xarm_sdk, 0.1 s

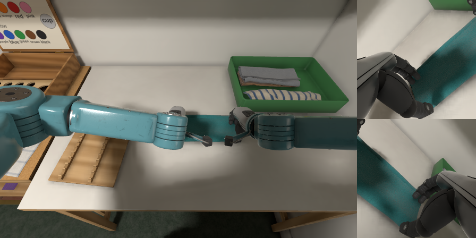R 492 -187 45, 11 0 -99, 99 -2 11, 54, tips 15 12 124, 21 81 125, 4 81 125. L 495 0 44, 11 0 -99, -99 2 -11, 54, tips 15 -13 125, 21 -81 125, 4 -81 125. Base. Head 0 52. Camera 166 0 520, 62 0 -78, 0 -100 0
right.set_servo_cartesian([492.3, -186.9, 45.4, 173.6, 0.0, 88.9])
right.set_gripper_position(477)
right.move_thumb(15.0, 12.5, 124.3)
right.move_index(21.2, 81.3, 125.4)
right.move_middle(3.7, 81.3, 125.3)
left.set_servo_cartesian([495.4, 0.3, 44.0, -173.5, 0.0, -91.0])
left.set_gripper_position(474)
left.move_thumb(14.9, -12.7, 124.5)
left.move_index(21.0, -81.3, 125.2)
left.move_middle(3.9, -81.3, 125.3)
base.move(0.0, 0.0, 0.0)
head.move(0.0, 51.6)

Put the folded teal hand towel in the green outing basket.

right.set_servo_cartesian([491.3, -185.9, 32.4, 173.6, 0.0, 88.9])
right.set_gripper_position(479)
right.move_thumb(15.2, 12.2, 124.3)
right.move_index(21.2, 81.5, 125.5)
left.set_servo_cartesian([495.5, 0.3, 31.0, -173.5, 0.0, -91.1])
left.set_gripper_position(478)
left.move_thumb(15.0, -12.5, 124.5)
left.move_index(21.0, -81.5, 125.2)
left.move_middle(4.0, -81.5, 125.4)
